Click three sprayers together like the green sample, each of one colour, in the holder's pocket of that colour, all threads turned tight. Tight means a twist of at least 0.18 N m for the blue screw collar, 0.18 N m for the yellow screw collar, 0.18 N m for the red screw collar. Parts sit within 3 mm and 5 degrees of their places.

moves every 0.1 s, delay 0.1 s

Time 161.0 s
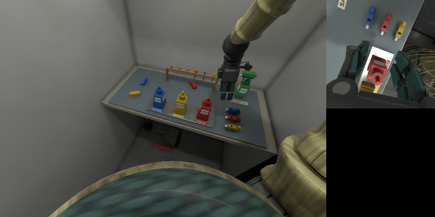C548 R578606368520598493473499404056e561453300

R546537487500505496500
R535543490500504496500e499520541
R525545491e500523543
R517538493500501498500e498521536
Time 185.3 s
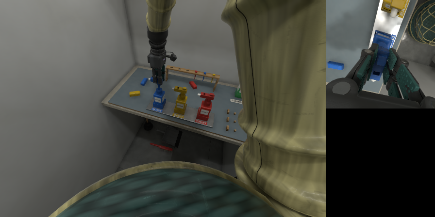C548 R492602394500600501465501406021e506464306

R500510499
R500507500
hold
hold
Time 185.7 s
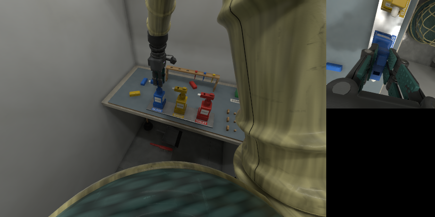C548 R492606394499600501465500406021e506465308

R500502499
R500507499
R500512500
R500513500
R500512500
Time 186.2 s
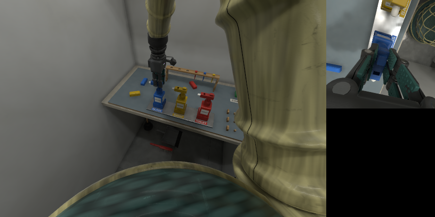C548 R492608394499600501465501406021e506466309

R500513499
R500514500
R500515500
hold
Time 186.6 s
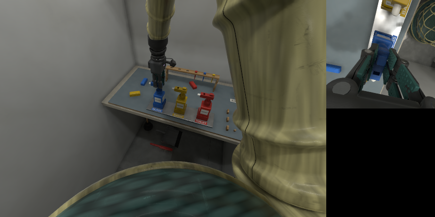C548 R492609394499600501465501406021e505467311

hold
R500512499
R500508499
R500506499
R500504499499500500517
hold
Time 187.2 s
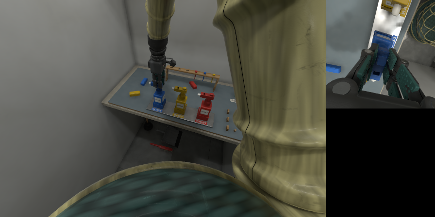C548 R491609394499600501465501406021e505466310

R500502500
hold
hold
hold
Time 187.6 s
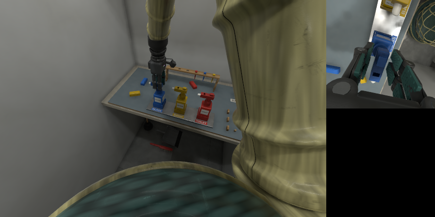C548 R492610393499600500465500406038e505467310

hold
hold
R500488499
R501475500500500500518e510489488
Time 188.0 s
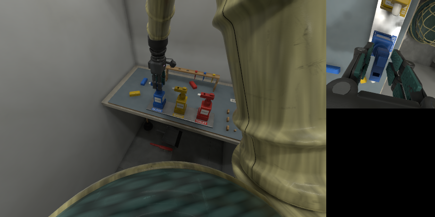C549 R492610393499600500465500406038e505467310

R503466502e514486485
R507466506e513489487
R517477516e514495499
R529491526e518501515
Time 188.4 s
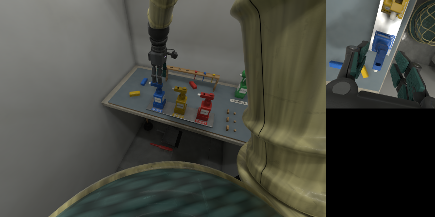C548 R493597395499600501465500406056e510462305

R540501536e524507527
R547505541e527510533
R549505543e528512534
R548504542e529514533
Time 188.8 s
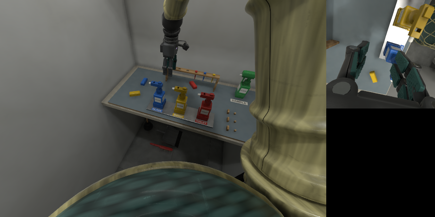C549 R509596408499600500465499406056e520464314

R548505542501500499500e528516531
R549505543e528518531
R550506543e528519531
R548506542e528521530
